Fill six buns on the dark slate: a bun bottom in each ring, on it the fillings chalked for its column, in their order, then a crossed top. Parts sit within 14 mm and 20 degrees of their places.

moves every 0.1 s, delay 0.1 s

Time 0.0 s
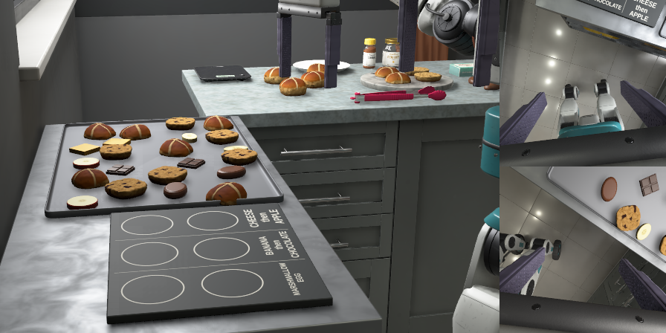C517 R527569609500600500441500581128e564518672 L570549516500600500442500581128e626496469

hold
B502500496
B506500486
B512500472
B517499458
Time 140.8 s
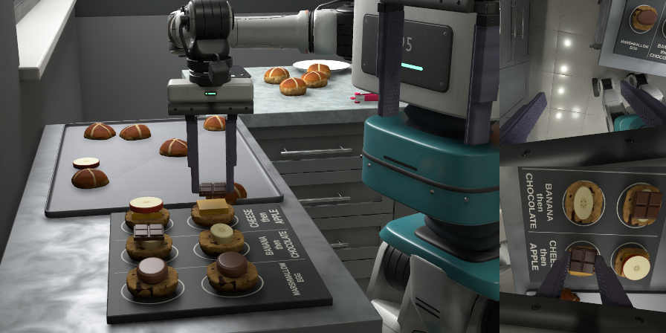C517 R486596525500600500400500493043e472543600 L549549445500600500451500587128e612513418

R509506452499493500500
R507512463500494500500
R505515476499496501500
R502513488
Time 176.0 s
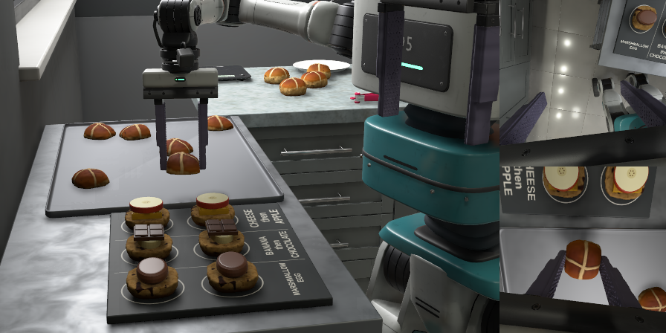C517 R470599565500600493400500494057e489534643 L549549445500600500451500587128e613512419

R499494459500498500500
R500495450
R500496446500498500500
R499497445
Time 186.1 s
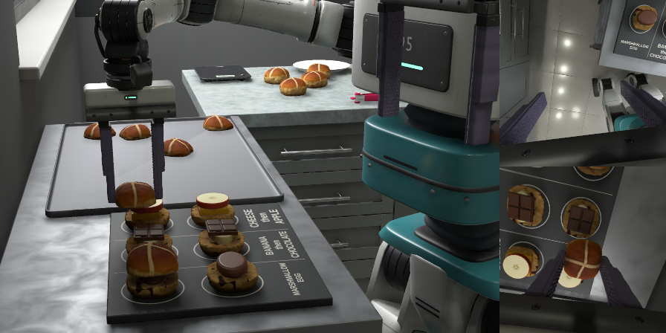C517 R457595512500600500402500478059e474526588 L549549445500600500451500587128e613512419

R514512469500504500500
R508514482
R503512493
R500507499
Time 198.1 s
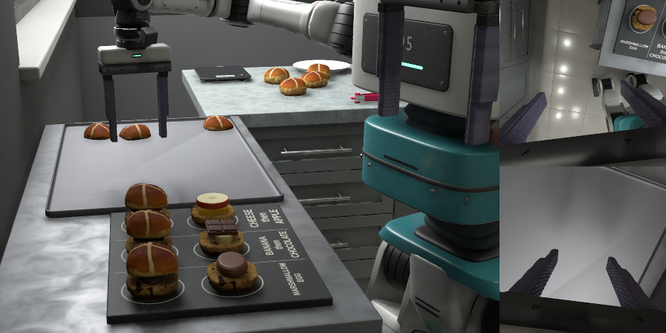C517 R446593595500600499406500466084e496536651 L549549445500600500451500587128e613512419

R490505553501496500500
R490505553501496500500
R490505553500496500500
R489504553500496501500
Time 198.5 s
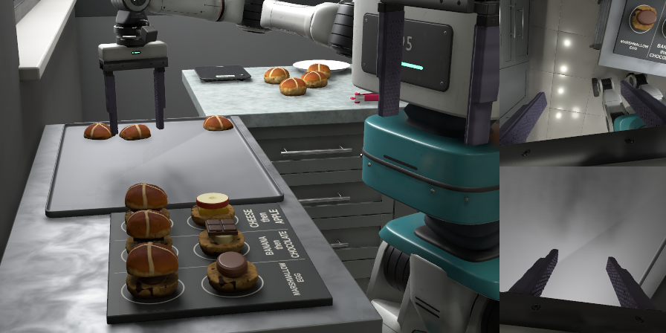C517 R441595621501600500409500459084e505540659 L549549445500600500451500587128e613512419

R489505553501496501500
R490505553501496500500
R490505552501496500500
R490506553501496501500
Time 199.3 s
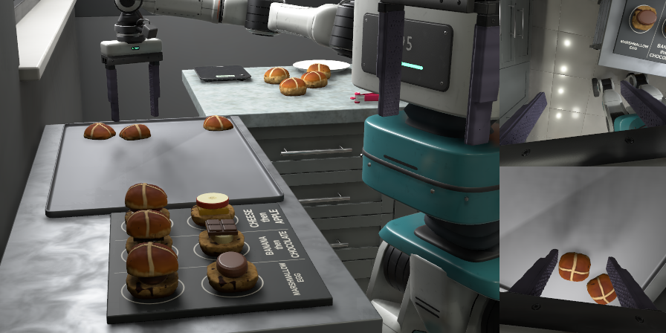C517 R432601666500600499414500449084e506541660 L549549445500600500451500587128e613512419

R496507513
R498504504
hold
hold
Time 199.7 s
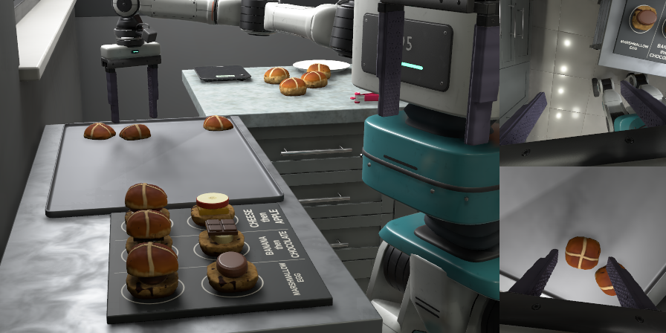C517 R431603671500600500415500448084e505541659 L549549445500600500451500587128e613512419

hold
R499506500500499500500
R499513501500498500500
R500519501
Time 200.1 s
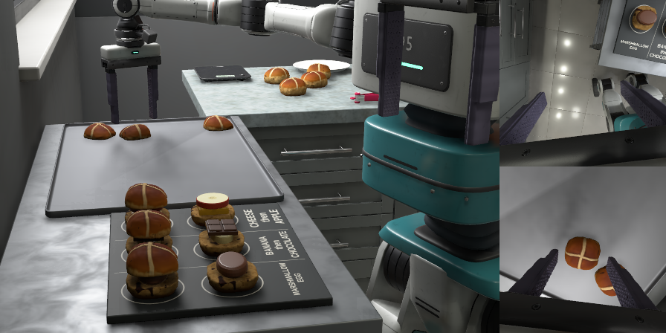C517 R431604671500600500415500447084e505541659 L549549445500600500451500587128e613512419

R500520500
R500515500
R500509500
hold
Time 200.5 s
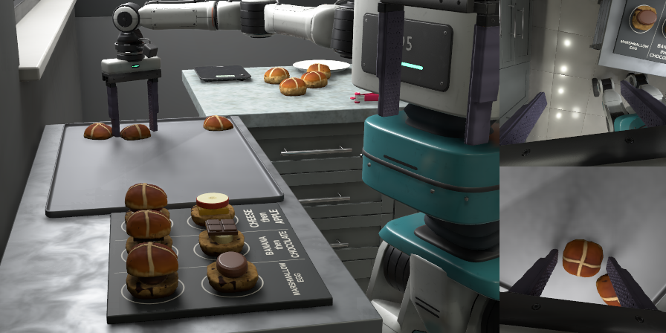C517 R431612672500600500416501446084e505542659 L549549445500600500451500587128e613512419

hold
R500500500
hold
R500500500500500500475
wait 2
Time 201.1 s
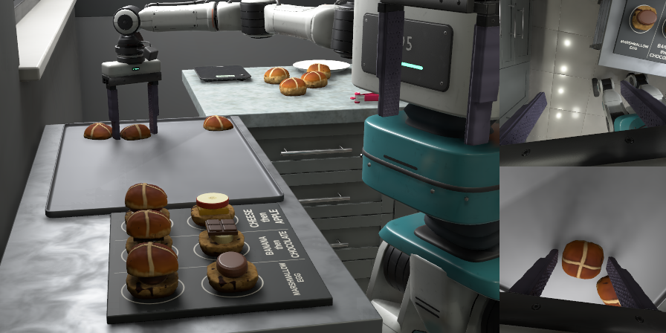C517 R431613672500600500416500446084e505542659 L549549445500600500451500587128e613512419

hold
R500499499
R500492499
R501483496
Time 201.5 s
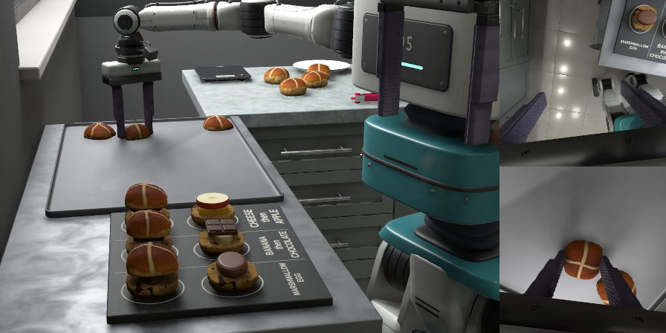C517 R431613671500600500416500446059e505542659 L549549445500600500451500587128e613512419

R505476485500501500500
R509474475
R509480475500501500500
R507489480500501500500
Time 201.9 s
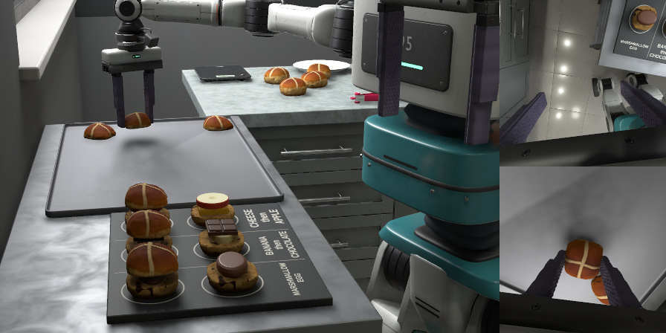C517 R433604665500600500415500447059e508542661 L549549445500600500451500587128e613512419

R504496489
R501499496
R500500499
hold
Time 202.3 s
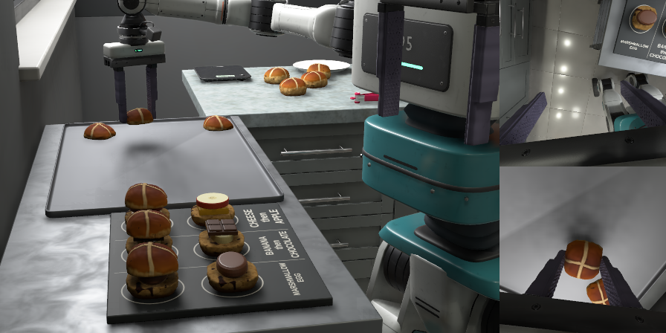C517 R435601660500600501415500448059e510542662 L549549445500600500451500587128e613512419

hold
R504497488499501500500
R508495475500502500500
R512493462500502500500
R515494454500503500500
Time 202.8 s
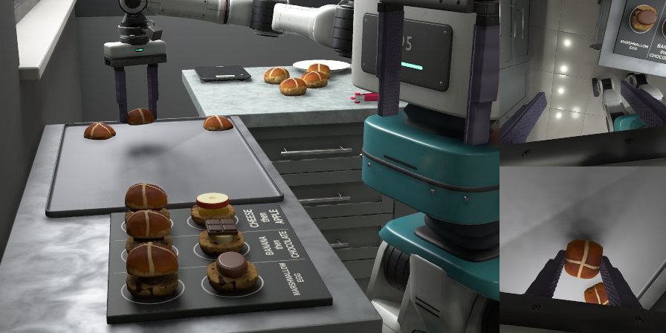C517 R437600655500600500414500449059e511542663 L549549445500600500451500587128e613512419

R517495450500503500500
R517495448499503499500
R517495448499503499500
R517495448499503499500
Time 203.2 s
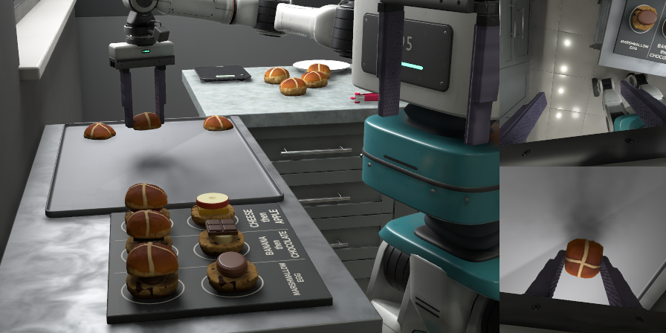C517 R443597634499600501412500453059e512542663 L549549445500600500451500587128e613512419

R517495448499503500500
R517496448499503500500
R517496448499503499500
R516495448500503499500
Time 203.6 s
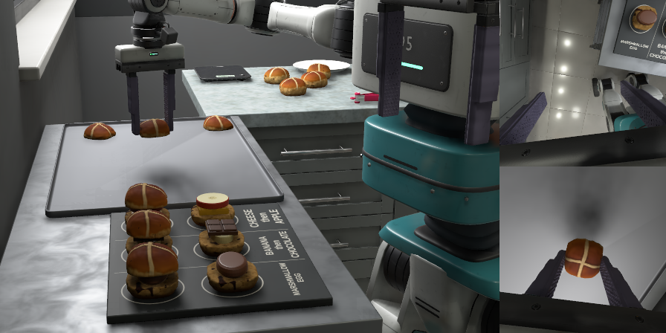C517 R451595611499600500410499457059e507541660 L549549445500600500451500587128e613512419

R516495449500503499500e478491481
R517496449499503500500e478488479
R517495448499503500500
R517495448499503499500
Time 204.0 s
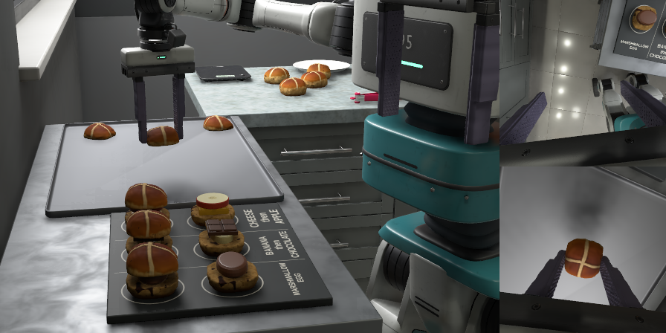C517 R458593589499600501408500461059e497537652 L549549445500600500451500587128e613512419

R516495448499503499500
R517496449499503500500
R517496449499503500500
R517496449500503500500e479487459
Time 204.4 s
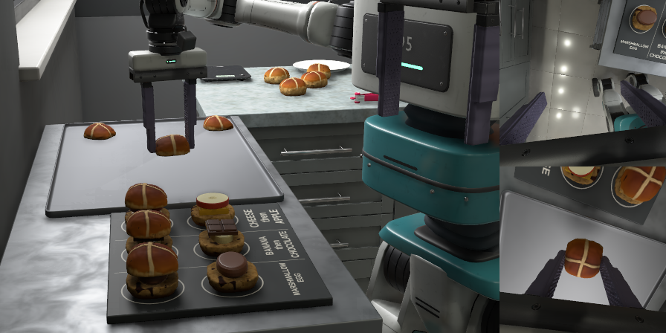C517 R465591566500600500406500465059e485533638 L549549445500600500451500587128e613512419

R516495449500503500500
R516495448499503500500
R516496448499503500500
R517495449499503500500
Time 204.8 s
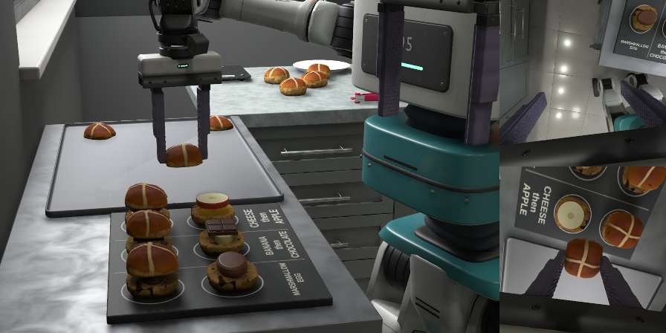C517 R472589544500600501405500470059e477529618 L549549445500600500451500587128e613512419

R517495449499503500500e494492451
R517496449499503500500e498491451
R516496449499503500500e502492449
R516495449500503500500e506493448
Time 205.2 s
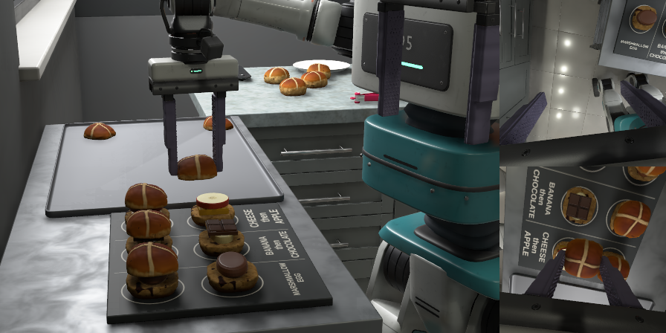C517 R480587521500600500403500474059e474525596 L549549445500600500451500587128e613512419

R516495448500503500500e509496450
R517497448499503500500e513496450
R517502449499503500500
R516507450499502500500
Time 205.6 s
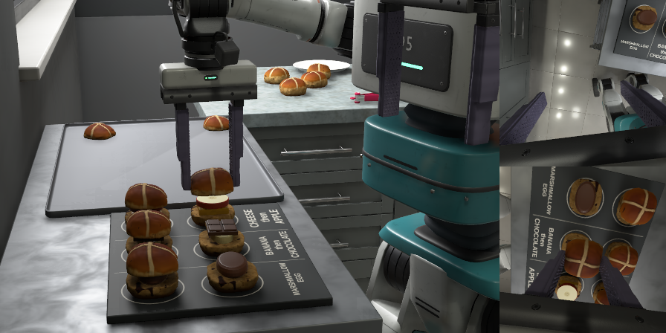C517 R488586496500600501402500479059e480523567 L549549445500600500451500587128e613512419

R514518455499502500500
R512528462499502501500
R507532475
R503529488
